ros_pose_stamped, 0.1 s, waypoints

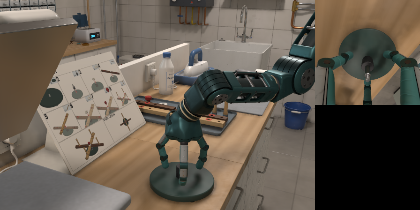R 238 487 45, 0 0 -100, -95 -31 0, 86, tips 0 -49 154, 46 26 154, -45 26 153. Base. Camera -286 1013 481, 72 -61 -33, -64 -77 1
pose: {position: {x: 0.2375, y: 0.4869, z: 0.0453}, orientation: {x: -0.808, y: 0.589, z: -0.001, w: 0.001}}
gripper: {position: 0.0858}
thumb: {thumb_x: 0.0000, thumb_y: -0.0487, thumb_z: 0.1537}
index: {index_x: 0.0458, index_y: 0.0265, index_z: 0.1536}
middle: {middle_x: -0.0450, middle_y: 0.0260, middle_z: 0.1531}
base: {forward: 0.0000, left: 0.0000, turn_left: 0.000}

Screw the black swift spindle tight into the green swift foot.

pose: {position: {x: 0.2374, y: 0.4860, z: 0.0457}, orientation: {x: -0.806, y: 0.592, z: -0.001, w: 0.001}}
gripper: {position: 0.0508}
thumb: {thumb_x: 0.0000, thumb_y: -0.0296, thumb_z: 0.1525}
index: {index_x: 0.0301, index_y: 0.0178, index_z: 0.1529}
middle: {middle_x: -0.0304, middle_y: 0.0170, middle_z: 0.1532}
base: {forward: -0.0001, left: 0.0000, turn_left: 0.000}
